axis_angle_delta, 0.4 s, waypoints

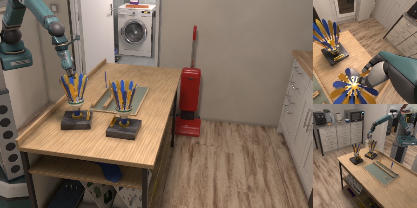R 190 -591 313, 40 21 -89, -45 -80 -39, 8, tips 15 30 124, 15 63 126, 6 44 73. Base. Camera -401 -1989 882, 57 69 -45, 78 -62 3

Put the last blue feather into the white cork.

position: 11.4 9.7 -1.0; rotation: -0.35 0.03 0.94 22.3; gripper: 0.9; thumb: 0.0 -0.1 0.0; index: 0.0 0.1 0.0; middle: 0.0 0.0 0.1
base: 0.0 0.0 0.0
